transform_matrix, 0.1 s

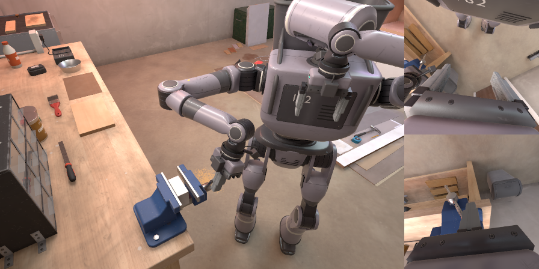R 438 -269 101, 27 -25 -93, 69 72 1, 0. L 279 -19 321, 0 0 -100, 0 100 0, 94. Camera 920 -181 729, -74 -20 -65, -26 97 -1
right matrix: -0.672 0.690 0.269 0.438 0.644 0.724 -0.246 -0.269 -0.364 0.008 -0.931 0.101; gripper: 0.000
left matrix: -1.000 -0.001 0.000 0.279 -0.001 1.000 -0.002 -0.019 0.000 -0.002 -1.000 0.321; gripper: 0.094

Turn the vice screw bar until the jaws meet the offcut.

right matrix: -0.672 0.690 0.268 0.398 0.644 0.724 -0.249 -0.307 -0.365 0.005 -0.931 0.111
